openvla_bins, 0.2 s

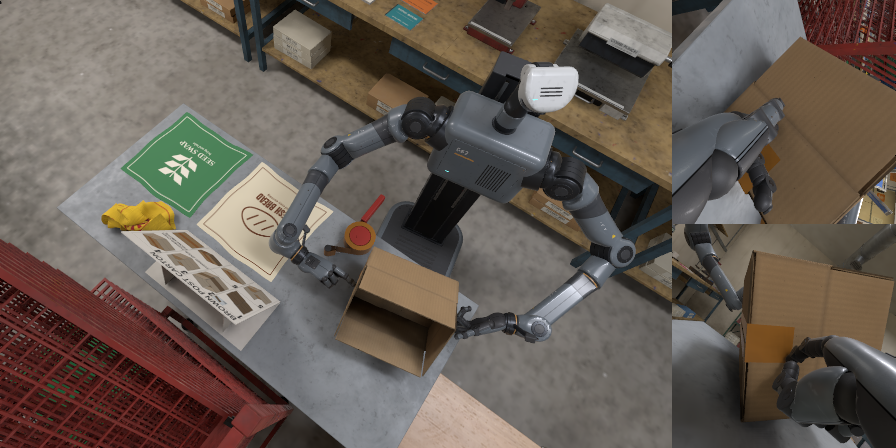R 0 186 1274, 45 65 61, 69 19 -70, 0, tips 35 77 94, 30 115 117, 6 40 64, -13 38 59. L 365 247 1160, -74 -67 -7, 63 -65 -42, 0, tips 58 -103 73, 31 -126 112, 6 -35 94, -21 -134 107. Base. Camera 1299, 7 -42 -91

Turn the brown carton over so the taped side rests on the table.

128 128 129 128 128 128 0 128 128 128 128 124 130 128 128 128 128 128 128 127 128 129 128 128 128 0 128 128 128 128 128 128 128 128 128 128 129 129 128 128 128
